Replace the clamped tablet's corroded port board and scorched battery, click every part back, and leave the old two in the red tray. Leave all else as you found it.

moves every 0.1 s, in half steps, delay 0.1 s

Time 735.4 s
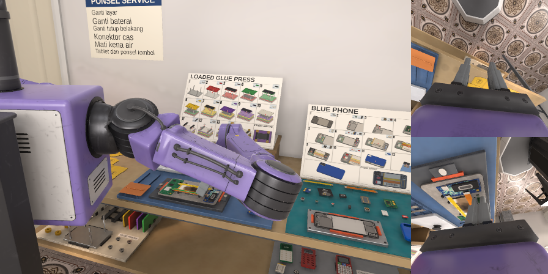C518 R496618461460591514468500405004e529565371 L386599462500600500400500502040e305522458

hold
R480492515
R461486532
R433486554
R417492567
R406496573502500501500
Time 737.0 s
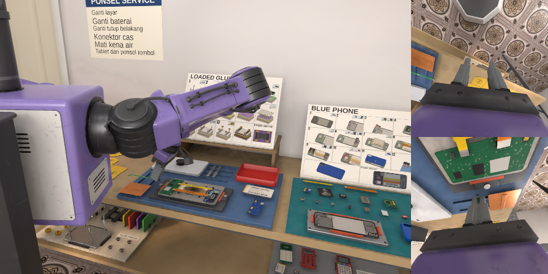C518 R455623494460591513468500405004e525530433 L386599462500600500400500502040e305522458

R500512500502500501510
R500504500500500500507
hold
hold
hold
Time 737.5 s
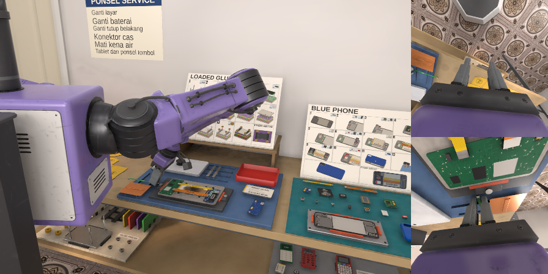C518 R454626494460591513468500405011e524531435 L386599462500600500400500502040e305522458

hold
R504480498
R514460493
R540450476
R568454458500500500510
R591470442
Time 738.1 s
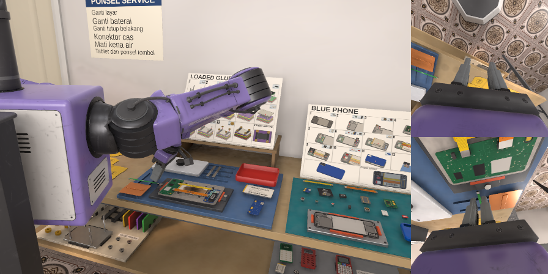C518 R457621493460591514468500405011e527530430 L386599462500600500400500502040e305522458

R602484436500500500500
R606496434
R603502434e511650344
R601504433
R604508433
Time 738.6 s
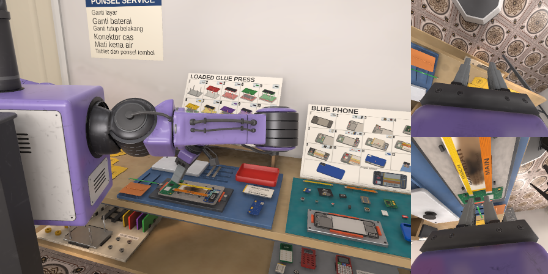C518 R478617480459590514468501405021e537550399 L386599462500600500400500502040e305522458

R599514436
R586520446
R559528463
R532530480
R512524492
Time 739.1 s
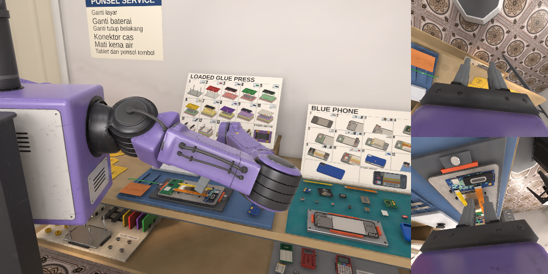C518 R497619468459590514468500405021e531566377 L386599462500600500400500502040e305522458

hold
hold
hold
R502502501498500499478
hold
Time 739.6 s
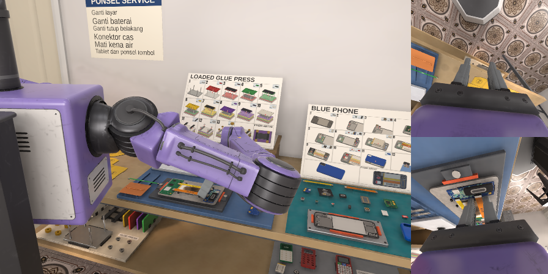C518 R498622467459590514468500405021e531566377 L386599462500600500400500502040e305522458

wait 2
R502498501
R502494501
R502488501
R502480501
R500480500
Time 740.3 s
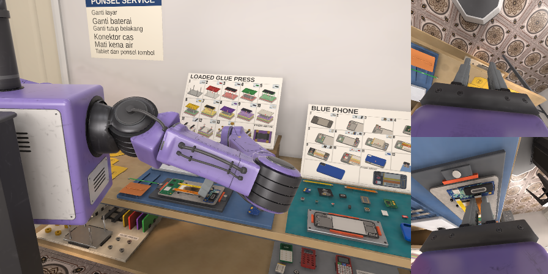C518 R498622467460591513468499405012e531566377 L386599462500600500400500502040e305522458

R498482499
R498486499
hold
R500498500
hold
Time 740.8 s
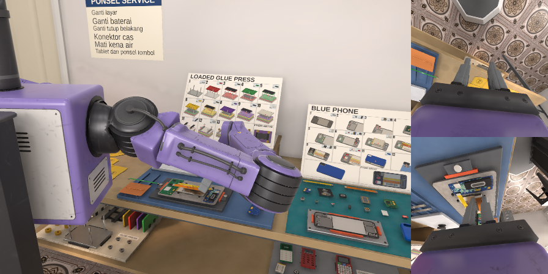C518 R498618467460591513468499405012e531565377 L386599462500600500400500502040e305522458

hold
R482492516
R459486534
R433486556
R415492570502500501500
R407496576
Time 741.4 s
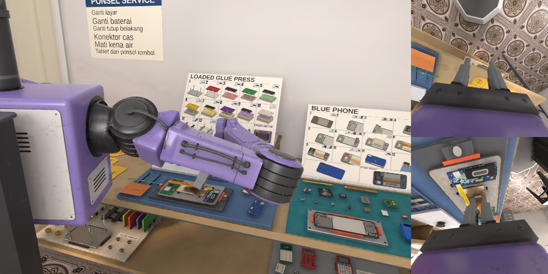C518 R493617472460591513468499405012e534563383 L386599462500600500400500502040e305522458

R408498577e512350647
R411498577e486334656
R408500577e460368656
R404504579
R404514577
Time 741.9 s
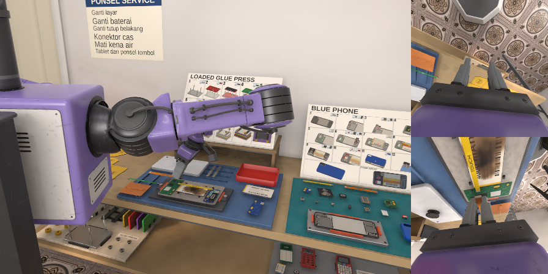C518 R474616489461591513468500405012e534534414 L386599462500600500400500502040e305522458

R417530564
R438546547
R462548528
R484542513
R495524503
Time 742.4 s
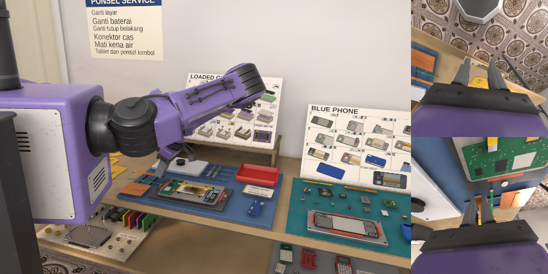C518 R457623501460591513468500405012e523529437 L386599462500600500400500502040e305522458

R500512500500500500510
R500504500500500500507
hold
R500500500
hold
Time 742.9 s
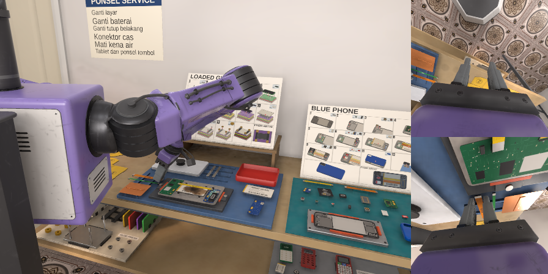C518 R457626502460591513468500405019e522530439 L386599462500600500400500502040e305522458

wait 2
R503480497
R511462493
R539450480
R569454463
R593468449
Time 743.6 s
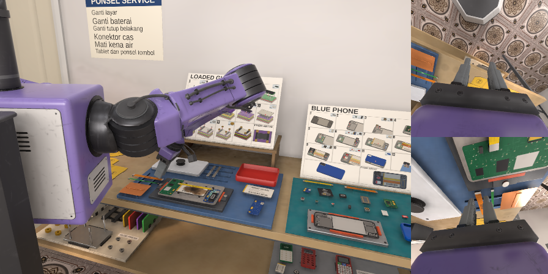C518 R459621501460591514468500405019e524529435 L386599462500600500400500502040e305522458

R605484444
R609496442
R608500441
R606502440
R602506441
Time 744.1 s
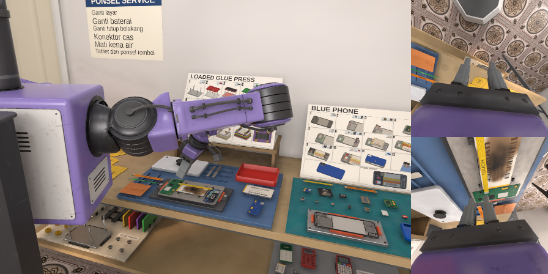C518 R481617489460590514468500405019e536538409 L386599462500600500400500502040e305522458

R597514445
R586522452
R558528467
R531530481
R511522493
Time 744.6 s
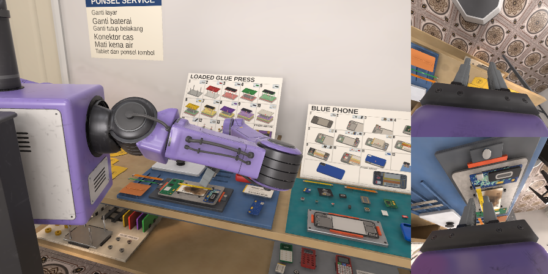C518 R500620479459590514468500405019e535561388 L386599462500600500400500502040e305522458

R504512498500500497500
hold
R500502500500500500497
R500502500500500500500
hold
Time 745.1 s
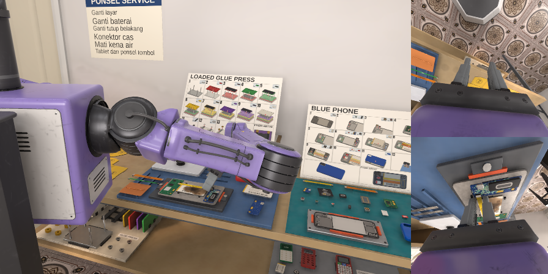C518 R502622478460591514468500405016e534562388 L386599462500600500400500502040e305522458

hold
R501500498500500500483
hold
hold
hold
R502498501
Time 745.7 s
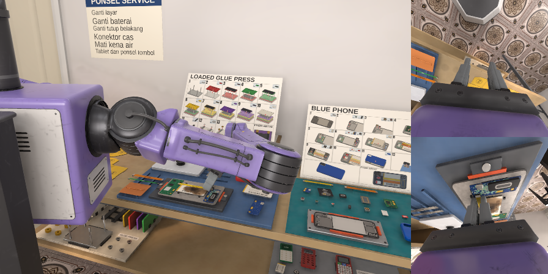C518 R502622478459590514468500405008e534562387 L386599462500600500400500502040e305522458

R502494501
R502488501
R502480501
R500476500
R498482499
R500488500
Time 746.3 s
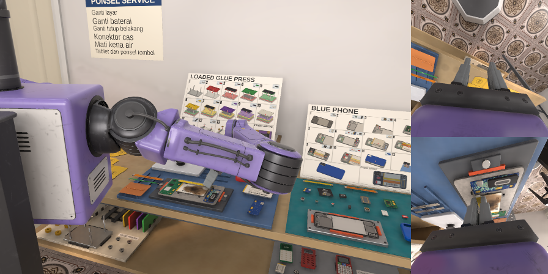C518 R502619478460591514468500405008e534562387 L386599462500600500400500502040e305522458

R500492500
hold
hold
hold
hold
R480494515
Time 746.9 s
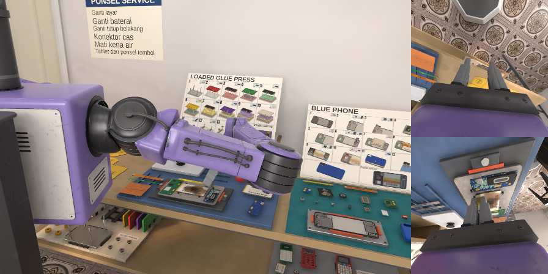C518 R502618478460590514468500405008e534562387 L386599462500600500400500502040e305522458

R458488533
R430486551
R415490563e514374607
R410494569e495344633
R408498572
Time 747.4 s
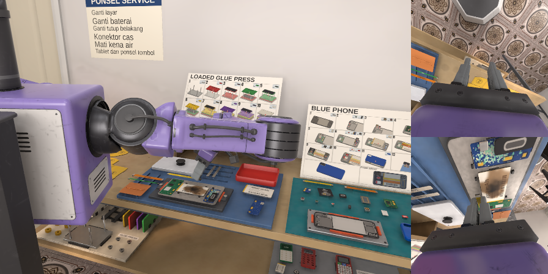C518 R490616486460591513469500405008e537550399 L386599462500600500400500502040e305522458

R402500572
R399502573
R399506573
R403514571
R418530559
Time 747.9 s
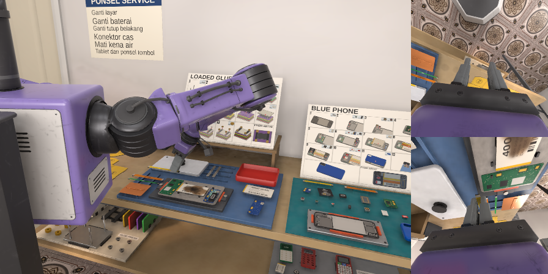C518 R470617502461591513468500405008e528528427 L386599462500600500400500502040e305522458

R438544545
R461548525
R483540512
R495526503
R500512500500500500510
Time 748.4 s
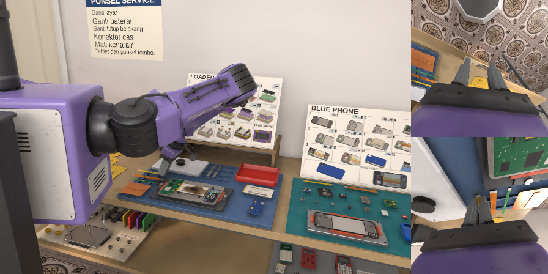C518 R459625509460591513468500405008e519529442 L386599462500600500400500502040e305522458

R500502500500500500507
hold
hold
R500500500
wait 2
R504480495498500496500
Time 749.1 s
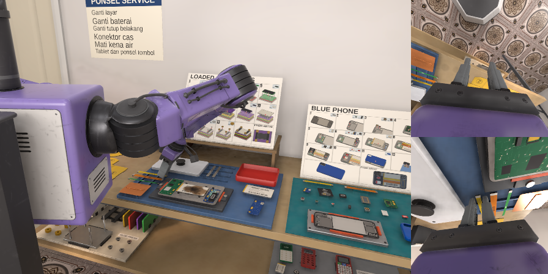C518 R459626509460591514468500405015e519530442 L386599462500600500400500502040e305522458

R512460489496500492500
R534450461495500483500
R557458433492500475540
R578474411490500471540
R587488403487500469532
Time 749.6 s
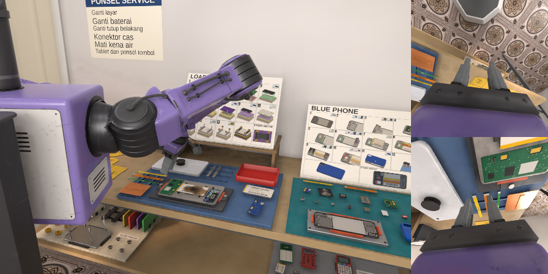C518 R466618502470595511468501405048e521524437 L386599462500600500400500502040e305522458

R591500398488500467500e520462434
R589506400487500466500e514462439
R582514406487500469500e509470451
R571522419489500473500e502474466
R548530444492500481500
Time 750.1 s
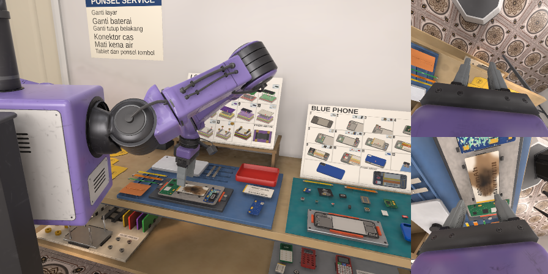C518 R485619482492600503468501405065e525516423 L386599462500600500400500502040e305522458

R527532470494500488500
R510524488
R503514497
hold
hold
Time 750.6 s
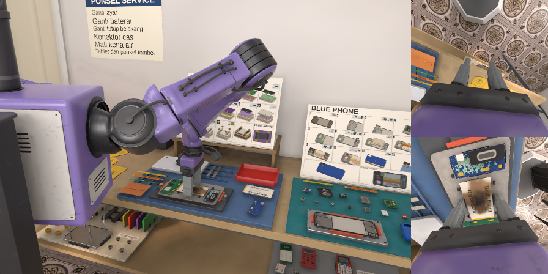C518 R490624476500600500468500405065e525514422 L386599462500600500400500502040e305522458

hold
R500500500500500500460
R500500500500500500460
R500500500500500500460
R500500500500500500490
R500498500500500500490
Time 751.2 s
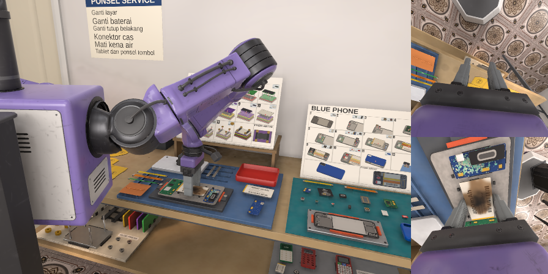C518 R490624476500600500468500405060e525514423 L386599462500600500400500502040e305522458

R500494500500500500490
R500490500
R500482500
R500476500
R498478499500500500490
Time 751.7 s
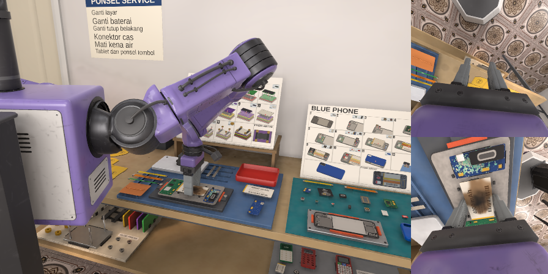C518 R490623476500600500468500405056e525514422 L386599462500600500400500502040e305522458

R500484497500500500490
R500490500500500500490
hold
hold
hold
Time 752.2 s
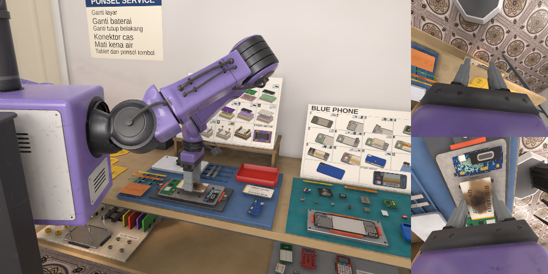C518 R490620476500600500468500405057e525513420 L386599462500600500400500502040e305522458

hold
R513492506500488500500
R528484513500478500500
R546484522500466500500
R560488528500460497500
R566494533501456498500
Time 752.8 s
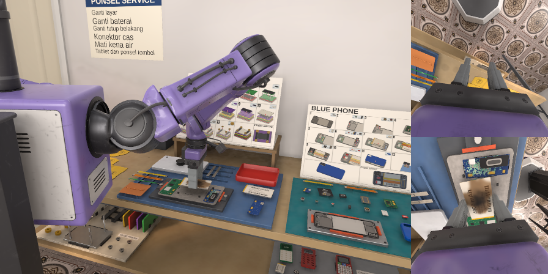C518 R494618478499600500479500402057e526513418 L386599462500600500400500502040e305522458

R569496536501454498500
R570498534500454500500
R570500534501454498500
R569500533501454498500
R569500533501454498500
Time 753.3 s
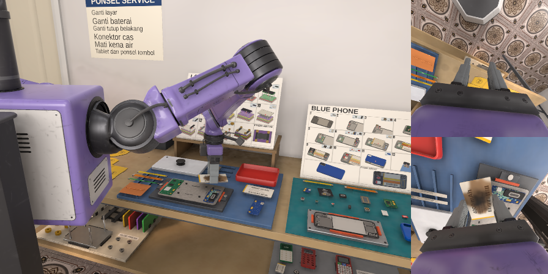C518 R509617485499600500513500401057e527515418 L386599462500600500400500502040e305522458

R570500534501454498500
R569500533500454500500
R570500534501454498500
R569500533501454498500
R569498533501454498500
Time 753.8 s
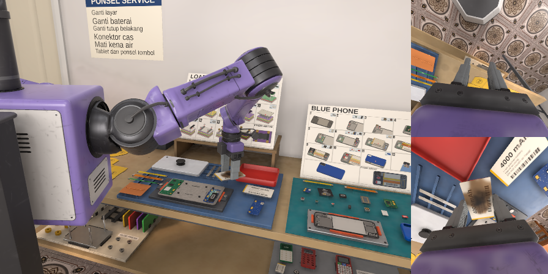C518 R524617493499600500546500411057e528519421 L386599462500600500400500502040e305522458

R569498533501454498500
R570498534500454500500
R570500534500454500500
R570502534501454498500
R569504533501454498500
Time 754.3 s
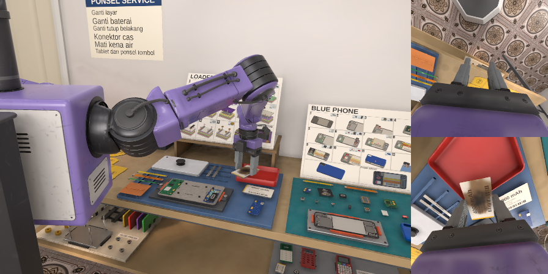C518 R539617500499600500573500432057e527524427 L386599462500600500400500502040e305522458

R567508532501454498500
R564514532501454498500
R551528523501460498500
R536540516501470498500
R519546508501482498500
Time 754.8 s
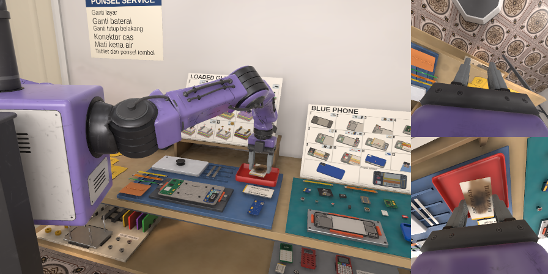C518 R553619508500600500592500461057e524532436 L386599462500600500400500502040e305522458

R507542504
R500528500
R498512499500500500510
R498506499500500500507
hold
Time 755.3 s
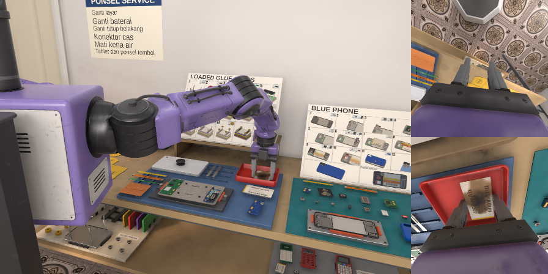C518 R555627508500600500595500468067e522537440 L386599462500600500400500502040e305522458

hold
hold
hold
R500482500
R495464496
R475450477
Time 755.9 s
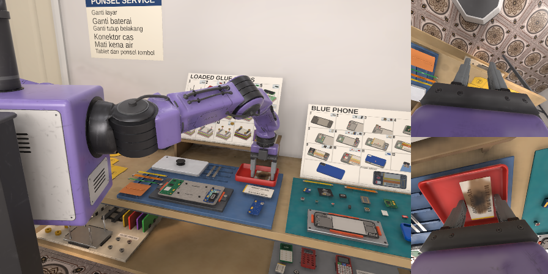C518 R555626509500600500595500468064e522537439 L386599462500600500400500502040e305522458

R448450453500500500460
R422464428e538442409
R406480416e535454400
R400494411e531472402
R396500410e525480407
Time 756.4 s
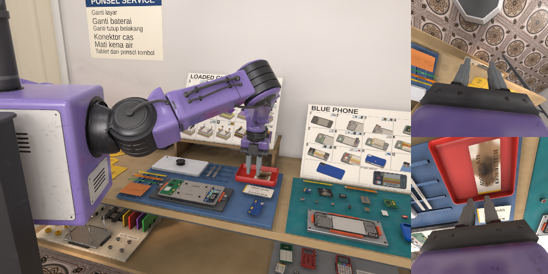C518 R542618496501600500595499468024e529526424 L386599462500600500400500502040e305522458

R396500410e515476419
R394500408499498502500e496450442
R395500407e474418469
R399502405e451394494
R408508410e443398510
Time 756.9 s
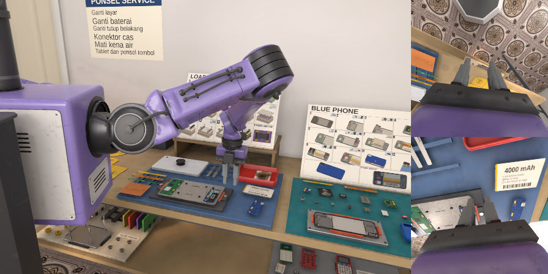C518 R520618477501600501595500469024e531517409 L386599462500600500400500502040e305522458

R420516421497502503500e444418521
R446526446e457448534
R471530469e470474540
R490524487e485490531
Re493498515
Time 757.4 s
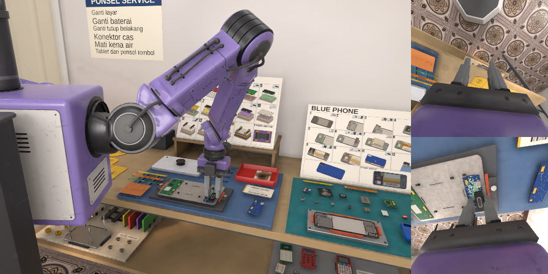C518 R507622464500600500595500468024e520501413 L386599462500600500400500502040e305522458

hold
R500500500
hold
R500500500500500500476
hold
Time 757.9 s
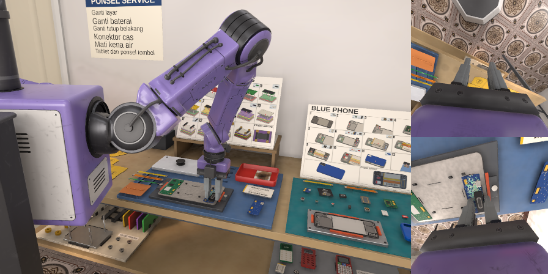C518 R507623463500600500595500468024e519501415 L386599462500600500400500502040e305522458

hold
hold
hold
R499496502
R499490502e490488502
R499484502e484482500
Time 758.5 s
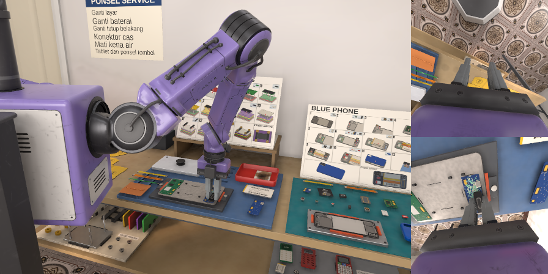C518 R507623463500600500595500468015e519501415 L386599462500600500400500502040e305522458

R498478499e483478499
R498482499e484480497
R500484500e486482499
hold
hold
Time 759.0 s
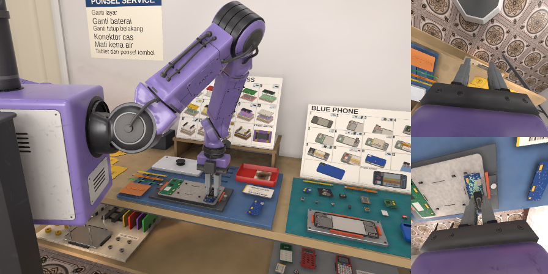C518 R507619464500600500595500468015e516497415 L386599462500600500400500502040e305522458

hold
R507492523
R514486550
R523486583
R527492602
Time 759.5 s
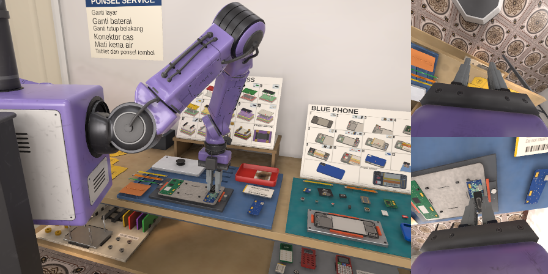C518 R508618469500600500595500468015e516497416 L386599462500600500400500502040e305522458

R530498615
R532500619e500544567
R532504616
R531510613
R526528598
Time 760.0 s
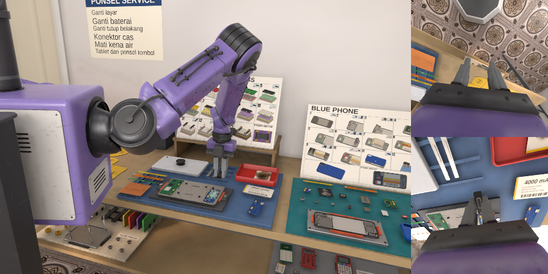C518 R515617493499600499595500468015e517507429 L386599462500600500400500502040e305522458

R520544576
R513548547
R508542522
R502524507
R500510500501500498510
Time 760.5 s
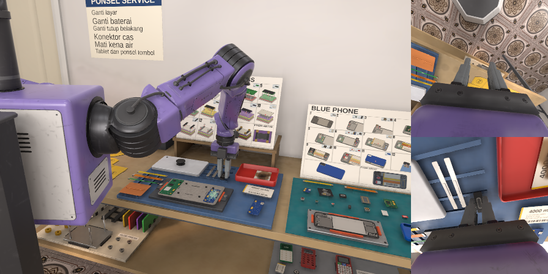C518 R518626506499600499595501468015e515518441 L386599462500600500400500502040e305522458

R498504499501500498507
hold
hold
hold
hold
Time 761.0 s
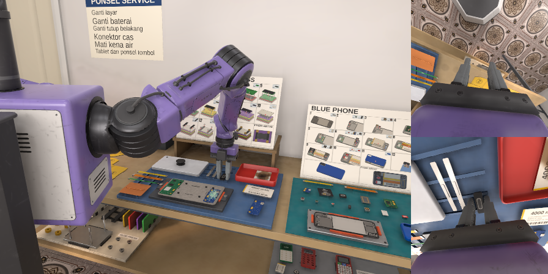C518 R518627506500600500595500468022e515519441 L386599462500600500400500502040e305522458

hold
hold
R500482497
R497464487
R492452460
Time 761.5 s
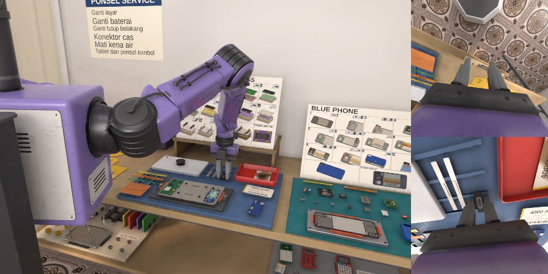C518 R518625506500600500595500468022e515518441 L386599462500600500400500502040e305522458

R483454429500500500492e511444442
R478470404e512442432
R475484392e510448431
R474498386e507454431
R474504386e502460437
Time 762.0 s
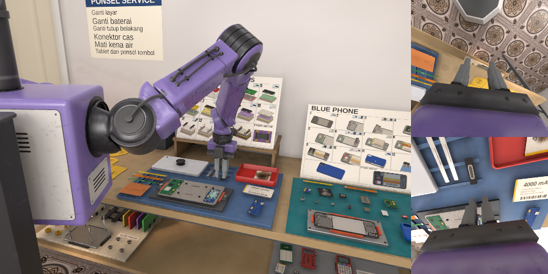C518 R514618489500600501595500468014e518507429 L386599462500600500400500502040e305522458

R477512399e498468452
R480520417
R487528446
R494530472
R498522490
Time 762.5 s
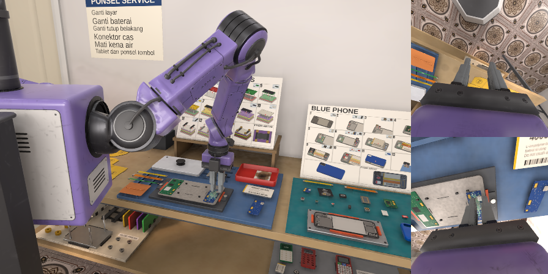C518 R511622471500600501595500468014e518501419 L386599462500600500400500502040e305522458

hold
hold
hold
R500502500499500502485
hold
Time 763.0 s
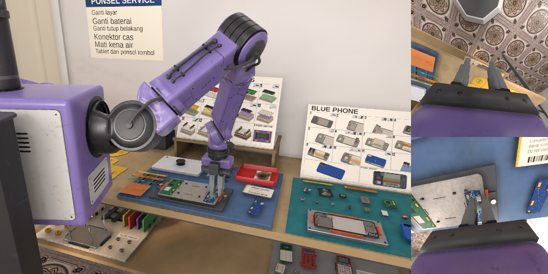C518 R510623470500600500595500468014e518502420 L386599462500600500400500502040e305522458

hold
R500502500500500500500
R500498500
R500494500
R500488500
R500480500
